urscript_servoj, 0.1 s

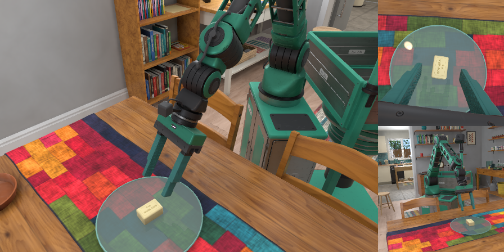R joints -53 29 0 107 7 14 10, 697 475 117, 39 32 -86, 63 -78 0, 74. Camera 622 969 649, -1 -81 -59, -100 1 0
servoj([-0.9221, 0.5081, -0.0006, 1.8628, 0.1174, 0.2512, 0.1825])
rq_move(108)

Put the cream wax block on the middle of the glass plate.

servoj([-0.9224, 0.4769, 0.0011, 1.8659, 0.1205, 0.2839, 0.1800])
